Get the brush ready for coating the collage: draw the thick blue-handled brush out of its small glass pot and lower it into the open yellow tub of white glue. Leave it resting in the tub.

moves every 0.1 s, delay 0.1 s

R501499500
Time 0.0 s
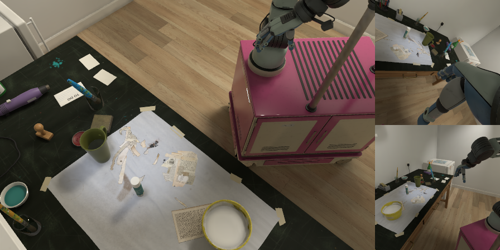C558 R569654417500600501400500496080t513490603i518589604m503590605r489590602l476588586e606606524

Rt506503501i500503499m500501500
Rt531522501i501508497m500508499r500503499
Rt549548489i503521488m500521494r499511496l498504498
Rt544570472i504527481m500528489r497524487l495508494
Rt511576460i504523481m500526486r496526483l492513488
Rt489555468i502514486m500519486l492512488
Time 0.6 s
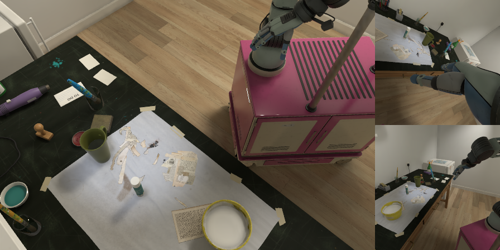C558 R569654417500600501400500496057t567543588i521612591m503614598r488607595l474592583e606606524

Ri501504496m500508493r499507493l495507493
Rt489510494i500498501
Rt496503499i499484510m501490507r500496503
Rt501499501i498464510m501470512r501481511l501493504
Rt504496503i498457502m501455507r502463510l503477507
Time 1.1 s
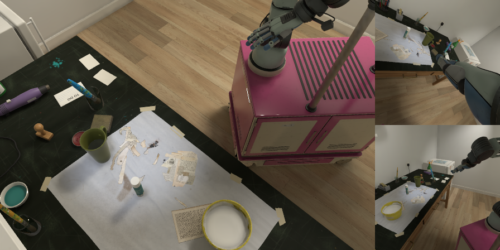C558 R569654417500600501400500496017t550585564i521609591m504620593r486616586l468599577e606606524

Rt501497503i498466495m500459500r503457503l505464502
Rt503498501m500473493r502468495l504469497
Rt502499500i500494497
Rt502499500r500494497
Rr500497498l501497497
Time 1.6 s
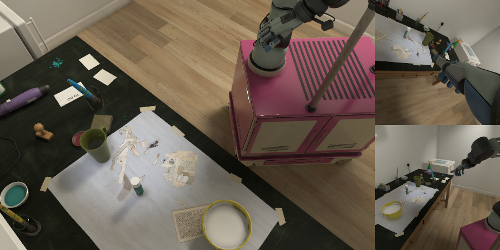C558 R569654417500600501400500496000t554581566i519568589m504571593r489568590l473560579e606606524

R495501500
R487502499l500498498
R476504497501499500500
R466506496503498501500
R457508495505497502500
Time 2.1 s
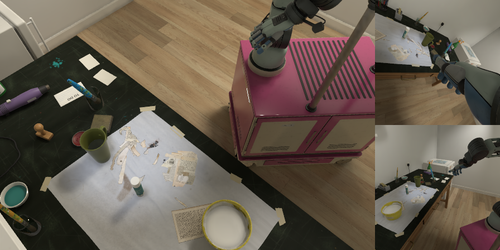C558 R561655416500600502400500495000t554581567i520567589m504571593r489566589l474558576e605606522

R452509494508495502500
R449510494510493502500
R448510494512492503500
R449509494513491503500
R449510493513491503500
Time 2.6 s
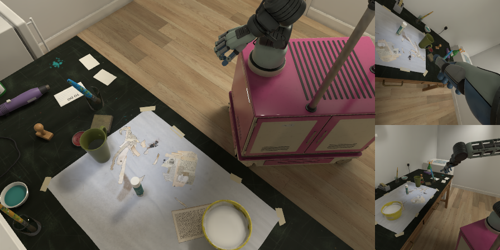C558 R534660413495598520402499483000t554581567i520567589m504571593r489566589l473558576e600606509

R449510493513491504500
R449510494513491504500
R449510494513491503500
R450511494513491503500
R450511494513491503500e481511467
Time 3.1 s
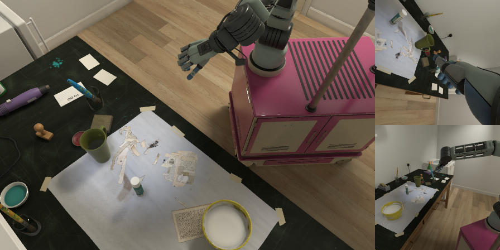C558 R505666409485590542406500466000t554581567i520567589m504571593r489566589l473558576e591609491

R449510494513491503500
R451510494513491504500
R449510495513491504500
R450510494513491503500
R450511495514491503500
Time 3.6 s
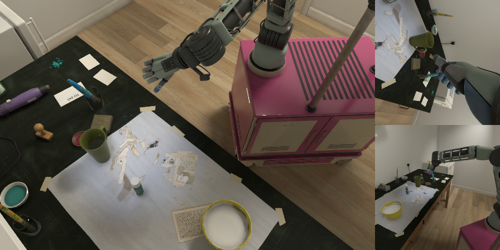C558 R476672406472576559413506451000t554581567i520567589m504571593r489566589l473558576e578617474

R450511495513491503500
R450511496513491504500
R450511496513491504500
R450512496513491503500
R450512497513491503500
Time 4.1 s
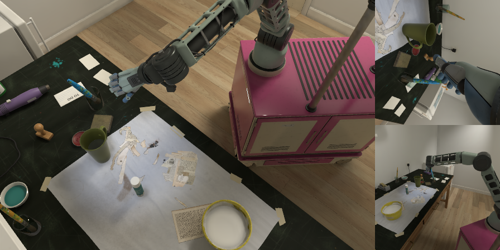C558 R448678403457557570422515440000t554581567i520567589m504571593r489566589l473558576e562628461

R451512498513491503500
R450514498514491503500
R451513499513490504500
R451515500512491503500
R453516502510493503500
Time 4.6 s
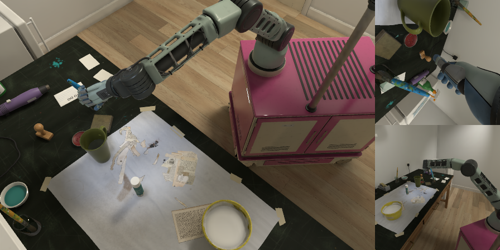C558 R419685401442536573432528432000t554581567i520567589m504571593r489566589l473558576e544645452

R455519504508494502500
R461519506505496501500
R472517508503498501500
R486514509
R495508508
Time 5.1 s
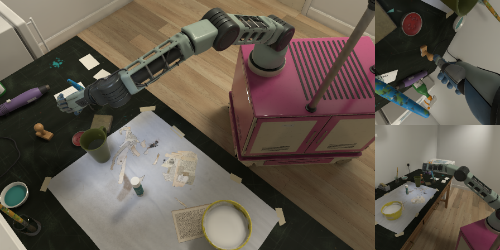C558 R399695403436527572436534431000t554581567i520567589m504571593r489566589l473558576e528663450

hold
hold
hold
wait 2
R502497501
hold
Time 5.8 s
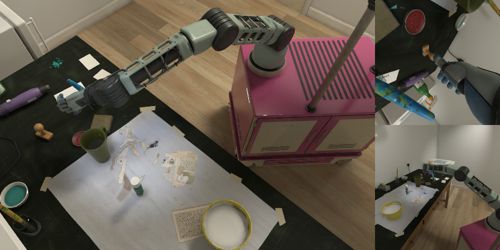C558 R398697405436527572436534431000t554581567i520567589m504571593r489566589l473558576e528663450

hold
R500499502
R498501509
R496503518
R495504525499500499500
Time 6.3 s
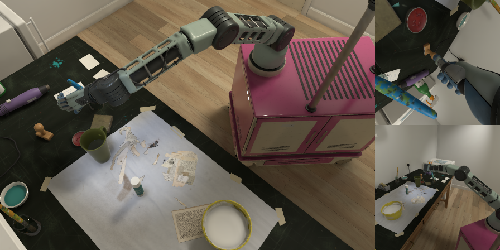C558 R397698408436527572436534431000t554581567i520567589m504571593r489566589l473558576e528662451

R495505530
R495504533499500499500
R497502532
R499500526
R500498518
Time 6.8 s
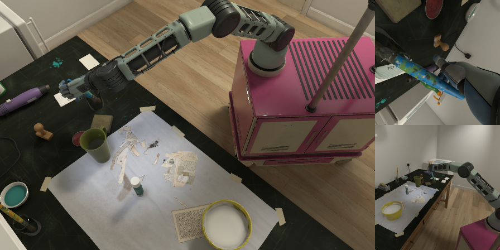C558 R395700423437528572436534431000t554581567i520567589m504571593r489566589l473558576e529655457

R500499511
hold
hold
R501498500
R501498500499500500500i499491495m500490495r501490495l501492496
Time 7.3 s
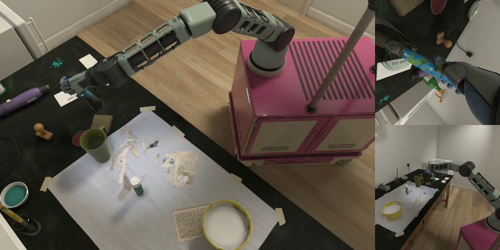C558 R394700427437529572436534431000t554581567i520567589m504571593r489566589l473558576e529652459

Ri499489494m500488494r501488494l501491495
R500499501499500501500i499490494m500488493r501489493l501491494
R500499501498500501500i500491493m500490492r500491492l501493493
R500499501498500501500i500492492m500491491r500492491l501494493
R500499501498500501500i500493492m500492491r500493491l501495493
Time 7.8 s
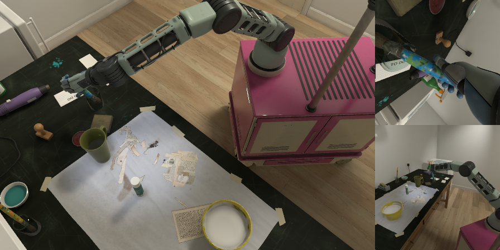C558 R394700427436530571436531430000t554581567i519554580m504555584r490551579l475546568e529652459

R500500500498500501500i500494491m500494491r500494491l500496492
R500499500498500501500i500495491m500495490r500495491l500497492
R500499501498500501500i500499498m500495490r500495491l500497492
R500499501498501501500i500502503m500494490r500495490l500496492
R500498501m500494490r500495490l500497492
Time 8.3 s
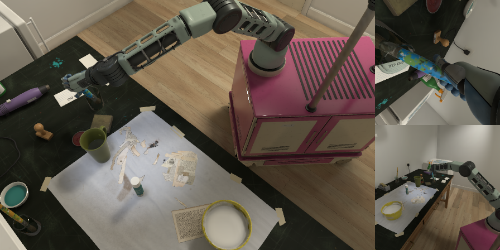C558 R394701427436531570435528429000t554581567i519546571m504545568r490542565l476540556e530652459

R500499500499500501500i500500499m500499499r500500499l500500501
R500499501i500499498m500500499r500500499l500501500
R500499500499500501500m500500499r500500499l500500499
R500498501498500501500i500498497m500500498r500500498l500500499
R500498500i500498496m500500497r500500498l500500499
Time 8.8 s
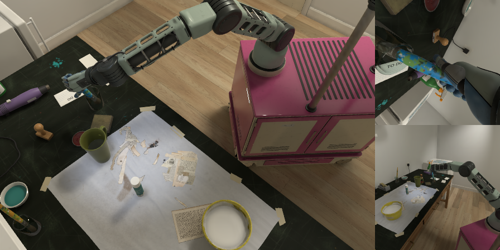C558 R393701427436532570435525429000t554581567i519547571m504542563r490540558l476539552e530653459

Ri500498496m500500497r500500498l500500499
R501499500i500498496m500500496r500500497
Ri500498496m500500496r500500497
Rm500500496r500500497l500500499
Ri500498496m500500496r500500497l500500499
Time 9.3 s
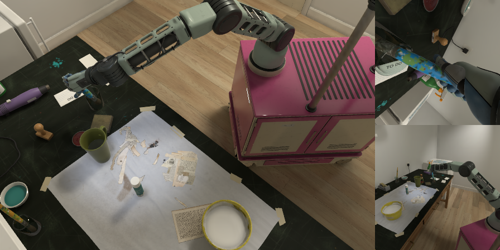C558 R393701427436532570435524428000t554581566i519544567m504541560r490540555l476538550e530652459

R501497500r500500497
R500489500m500500496l500500499
R499480499i500499496r500500497l500500499
R498471498i500499496m500500496
R497464498i500499496m500500496l500500499
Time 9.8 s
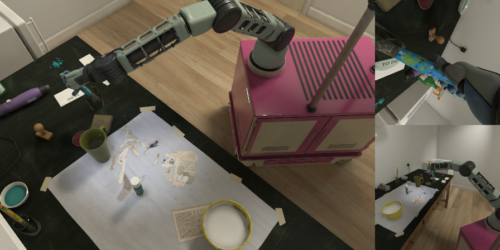C558 R392696426436532569435524428000t554581566i519542566m504539558r490539551l476539549e530652460

R497459498i500499496r500501497l500500499
R498457496499500501500i500499496m500500496
R503455491499500500500i500499496r500501497l500500499
R510455484499499499500i500499496m500500496l500500499
R520462475497498498500r500501497
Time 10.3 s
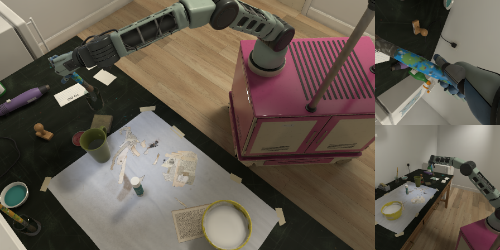C558 R392674423436533569435524428000t554581566i518540565m504537555r490538549l476539548e527651464

R530474467495498497500i500499496m500501496l500500499
R537486462494497496500t500499501m500501496r500501497
R540495461493495495500i500499496l500500499
R539501462492495494500m501501496
R540502462491495493500i500499495m501501496r500501498l500500499
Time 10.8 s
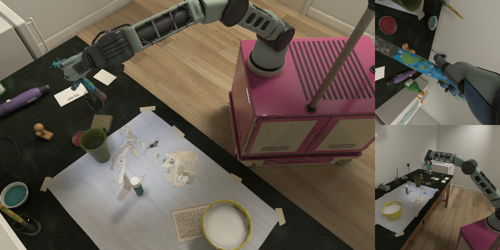C558 R409665404434545561442521422000t554581566i518539564m504536551r490538547l476539546e534646461

R540503462491495493500
R539502462491496494500m500501497
R538504462492496494500i501500498m500501500r500501500
R539504461492495494500i501500497m500501498r500501498l500500499
R538504463492495494500m500501500r500501500l499500500
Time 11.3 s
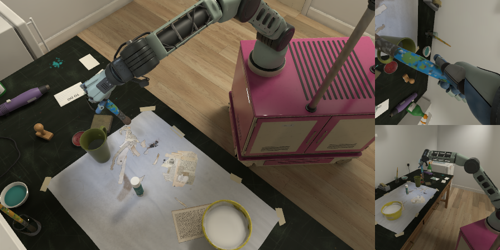C558 R431668382436561547451514414000t554581566i518537563m505535548r490537546l476539545e543641459

R538504462492495494500i500500498
R538505462492495494500i500500496m500501498r499501498l500500499
R537505462492495494500
R538505461492496494500
R537505461492496494500i500500496m500501498r500501498
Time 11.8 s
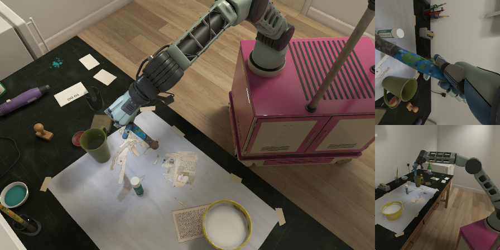C558 R451672361440574531460506409000t554581566i518536561m505535547r489537545l475538545e549639455

R537506462492495494500l500500499
R537506463492495494500r500501498
R537506462492496494500i500500496
R536506462493496494500
R536507462493495495500i500500497r500501498
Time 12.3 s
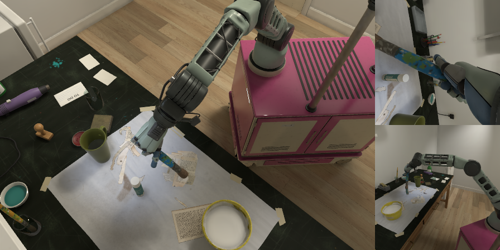C558 R472677339447584516467497405000t554581566i518534559m505535545r489536544l476538544e554642449

R536508462492495495500i500500497l500500499
R536511462493496495500
R536513463495497496500i500500497r500501498
R533515467496498497500
R528517472497499498500i501500497
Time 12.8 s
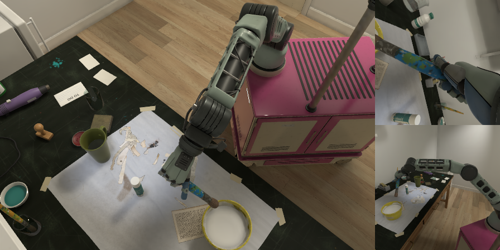C558 R491684318454589503474489404000t554581566i518533556m505535545r490536542l476537543e558648439

R519515482r500501498
R513512489499499500500i500500497m500502499l500500499
R506505496i500500497
R503501499
Ri500500497r500501498
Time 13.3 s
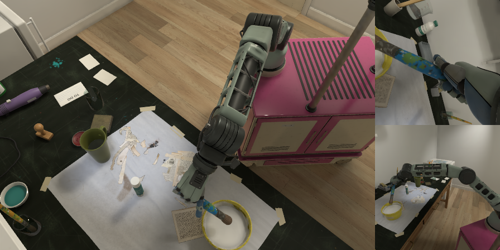C558 R499690310455589500475487404000t554581566i518532554m505535544r490535541l476537543e561652433

hold
hold
R501498501i500500497
R501498502
hold
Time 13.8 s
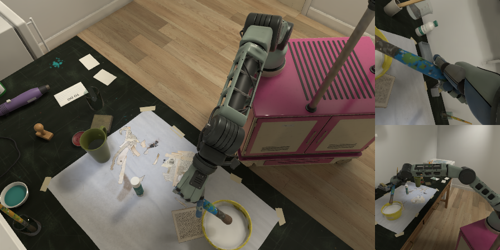C558 R499690310455589500475487404000t554581567i518531552m505535544r490535540l476537542e561652433

Rr500501498
hold
hold
R503505500e497501501
R505514500500500499500l500500499
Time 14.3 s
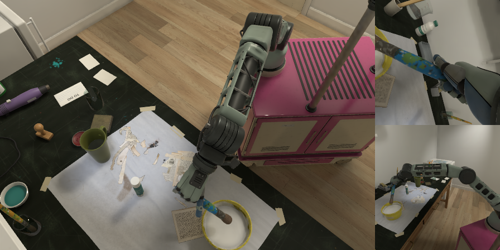C558 R499691310455589500475487404000t554581567i518531552m505535544r490535540l476537542e561652434

R505521499499500497500
R506526499499500496500
R506529499499500496500
R507528499498500496500
R507527499498500495500
